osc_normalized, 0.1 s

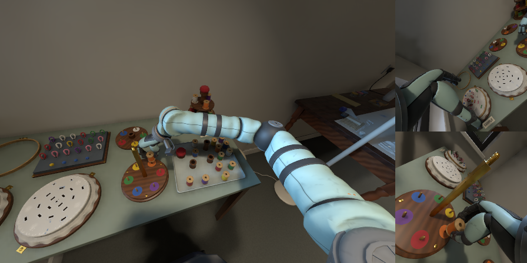R 534 11 80, 0 0 -100, 38 93 0, 19, tips 12 22 104, 20 55 106, 6 54 105. L 350 440 339, -1 0 -100, -100 0 1, 81, tips 13 10 103, 18 -89 104, 3 -90 105. Base. Head -20 31. Camera 212 -28 519, 64 -29 -71, -33 -94 9

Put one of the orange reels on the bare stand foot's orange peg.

[0.001, 0.007, -0.002, 0.000, 0.000, 0.000, 0.89, 0.003, -0.004, 0.006, 0.000, 0.000, 0.000, -0.005, -0.006, -0.006, -0.002, -0.003, 0.002, 0.000, 0.000, 0.000, -1.00, 0.000, 0.000, 0.000, 0.000, 0.000, 0.000, 0.000, 0.000, 0.000, 0.000, 0.000, 0.000, 0.000, 0.000]
